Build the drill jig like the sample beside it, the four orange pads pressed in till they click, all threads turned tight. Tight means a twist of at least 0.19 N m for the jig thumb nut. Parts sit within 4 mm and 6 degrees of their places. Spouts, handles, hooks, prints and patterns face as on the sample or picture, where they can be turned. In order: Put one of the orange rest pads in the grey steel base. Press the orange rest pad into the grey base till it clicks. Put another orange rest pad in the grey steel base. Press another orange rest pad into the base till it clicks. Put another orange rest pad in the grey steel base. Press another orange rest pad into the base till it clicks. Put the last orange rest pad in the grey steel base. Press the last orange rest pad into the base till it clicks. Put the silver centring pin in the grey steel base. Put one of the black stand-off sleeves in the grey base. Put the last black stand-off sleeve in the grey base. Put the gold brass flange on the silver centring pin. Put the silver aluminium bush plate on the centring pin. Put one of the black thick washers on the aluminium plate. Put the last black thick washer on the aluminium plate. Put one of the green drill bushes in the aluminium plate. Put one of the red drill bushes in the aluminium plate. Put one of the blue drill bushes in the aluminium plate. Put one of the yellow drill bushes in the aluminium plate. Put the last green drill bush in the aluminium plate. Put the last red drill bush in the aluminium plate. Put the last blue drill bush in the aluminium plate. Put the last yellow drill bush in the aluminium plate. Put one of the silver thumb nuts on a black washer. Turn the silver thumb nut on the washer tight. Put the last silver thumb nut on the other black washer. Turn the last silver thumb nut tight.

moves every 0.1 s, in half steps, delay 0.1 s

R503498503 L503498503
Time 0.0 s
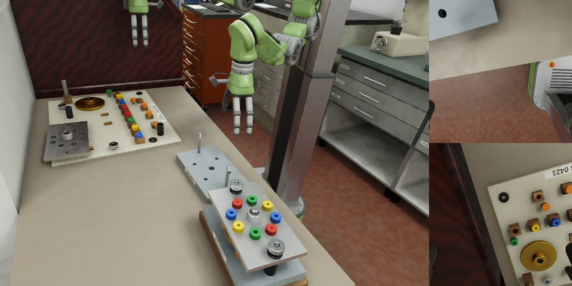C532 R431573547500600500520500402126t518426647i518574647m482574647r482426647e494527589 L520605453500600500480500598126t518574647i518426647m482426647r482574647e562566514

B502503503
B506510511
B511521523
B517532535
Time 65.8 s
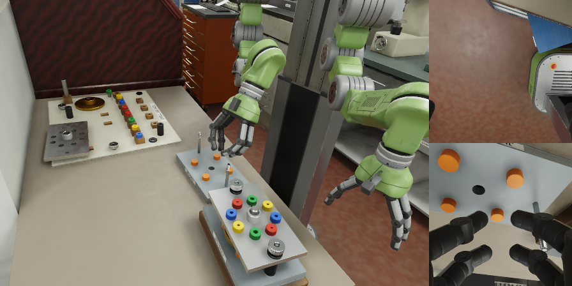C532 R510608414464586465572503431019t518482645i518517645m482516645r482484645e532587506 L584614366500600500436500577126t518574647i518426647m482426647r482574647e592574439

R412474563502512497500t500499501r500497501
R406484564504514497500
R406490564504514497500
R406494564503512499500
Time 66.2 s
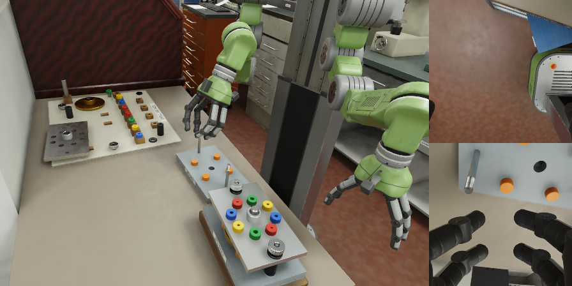C532 R490601427463588469566502425025t518479647i518520647m482520647r482479647e527586511 L584614366500600500436500577126t518574647i518426647m482426647r482574647e592574439

R406494564501512498500
R406494564501512498500
R406494564504512497500
R406494564504512497500
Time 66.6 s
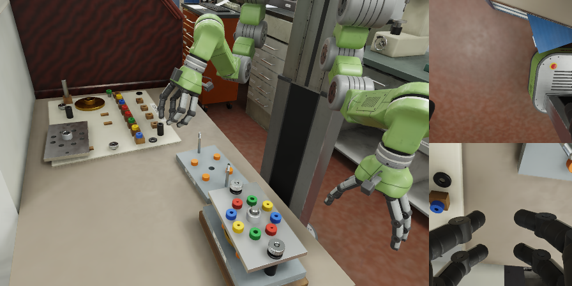C532 R470600440463589473560501420025t518479647i518521647m482520647r482479647e522586516 L584614366500600500436500577126t518574647i518426647m482426647r482574647e592574439

R406494564501512498500
R407494567501512498500
R407494567503510499500
R406492564503510499500e463484504
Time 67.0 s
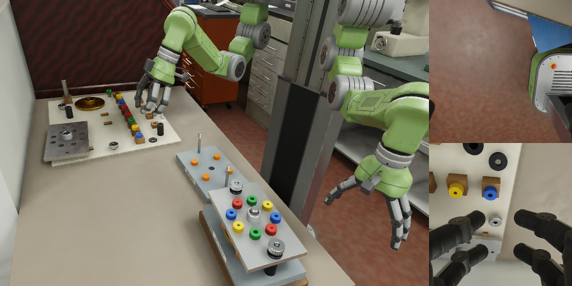C532 R451599454463590477554501416025t518479647i518521647m482520647r482479647e516585518 L584614366500600500436500577126t518574647i518426647m482426647r482574647e592574439

R406494564501512498500e460482502
R407494563501512498500
R408496565501512498500
R408492565501512498500
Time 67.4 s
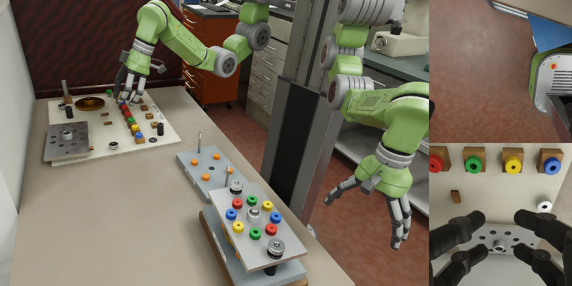C532 R431598466463591481547501412025t518479647i518521647m482520647r482479647e508582518 L584614366500600500436500577126t518574647i518426647m482426647r482574647e592573439

R408494565502512497500
R406492564501512498500
R408492565501510498500
R408492565501510498500
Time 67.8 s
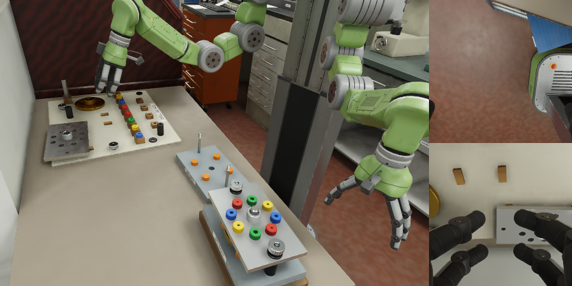C532 R412597480464592485540500408025t518479647i518521647m482520647r482479647e496578519 L584614366500600500436500577126t518574647i518426647m482426647r482574647e592573439

R408494565501510498500
R409494564501512498500
R409494564501510498500
R406492564501512498500
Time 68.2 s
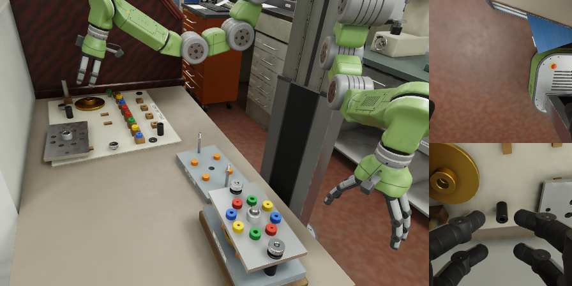C532 R395597491465593487534500406025t518479647i518521647m482520647r482479647e482572521 L584614366500600500436500577126t518574647i518426647m482426647r482574647e592573439

R406492564500512500500
R409494564500512500500
R413498561501512498500
R422500553
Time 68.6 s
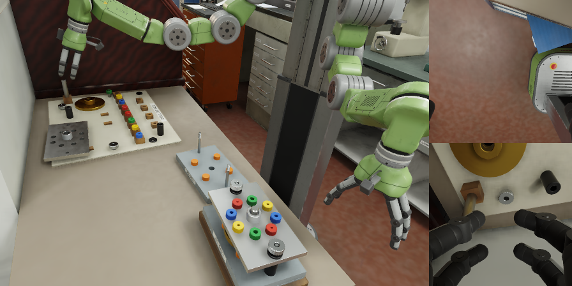C532 R373596506467594491525500403025t518479647i518521647m482520647r482479647e468562525 L584614366500600500436500577126t518574647i518426647m482426647r482574647e592573439

R437506543
R462512527501502503500
R484514512
R497508501
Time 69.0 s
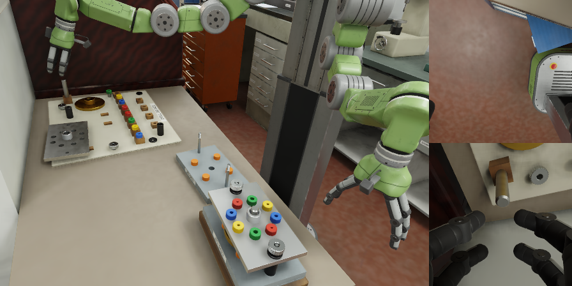C532 R361598514467594492523500403025t518479647i518521647m482520647r482479647e458552529 L584614366500600500436500577126t518574647i518426647m482426647r482574647e592573439

hold
hold
hold
hold
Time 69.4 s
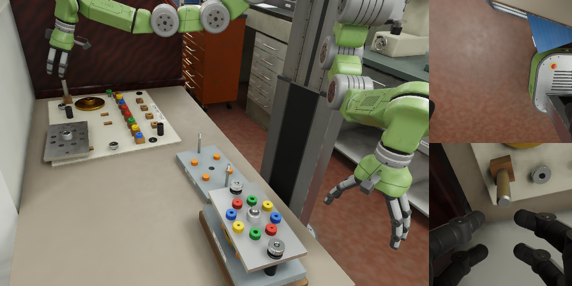C532 R361598514467594492522500403025t518479647i518521647m482520647r482479647e458552529 L584614366500600500436500577126t518574647i518426647m482426647r482574647e592573439

hold
R504498500
R505498498
hold
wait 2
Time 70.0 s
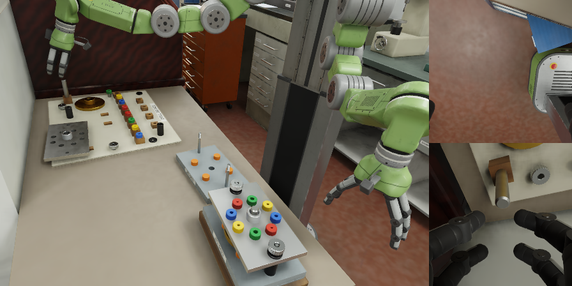C532 R361598514467594492522500403025t518479647i518521647m482520647r482479647e458552529 L584614366500600500436500577126t518574647i518426647m482426647r482574647e592573439

R503512499
R501528498
R504542497
R503548499
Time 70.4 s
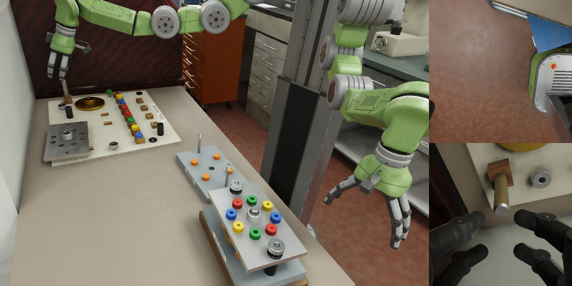C532 R361602513467594492522500403025t518479647i518521647m482520647r482479647e458553528 L584614366500600500436500577126t518574647i518426647m482426647r482574647e592573439

R503554502
R502552501
R502540501
R503528499t500503500i500497500m500497500r500503500
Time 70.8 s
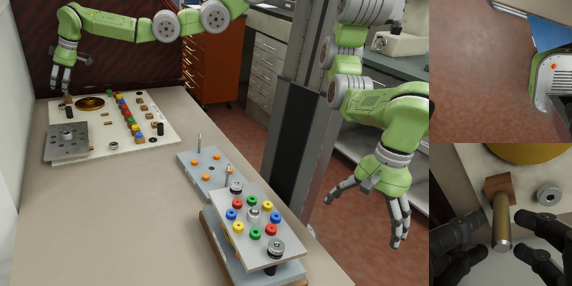C532 R361613513467594492522500403025t518479647i518521647m482520647r482479647e459557528 L584614366500600500436500577126t518574647i518426647m482426647r482574647e592573439

R503516502t500508500i500492500m500494500r500509500
R503506502t500510500i500495500r500505500
R502500501t500505500i500495500m500494500r500505500
Rt501500500m500494500r500505500
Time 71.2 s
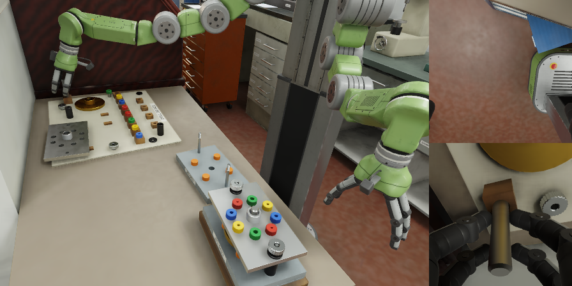C532 R361617513467594492522500403013t518486647i518516647m482516647r482485647e459558529 L584614366500600500436500577126t518574647i518426647m482426647r482574647e592573439

Rt500507496i500487495m500489495r500512495
Rt500516493i500476489m500479489r500522489
Rt500523488i500469482m500473483r500528483
Ri500470483m500478487r500522487
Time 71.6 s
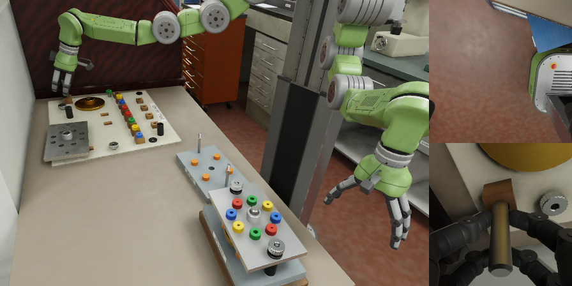C532 R361617513467594492522500403010t519487646i518513646m482506643r482495643e459558528 L584614366500600500436500577126t518574647i518426647m482426647r482574647e592573439

R504488500t500522489i500469483m500478487r500522487
R504478500
R502466501
R502462501
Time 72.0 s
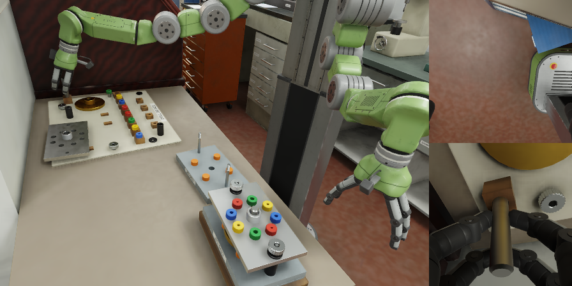C532 R361615513467594492522500403009t519488646i518513646m482505643r482495643e459558528 L584614366500600500436500577126t518574647i518426647m482426647r482574647e592573439

R503466502
R504476500
hold
R502492501
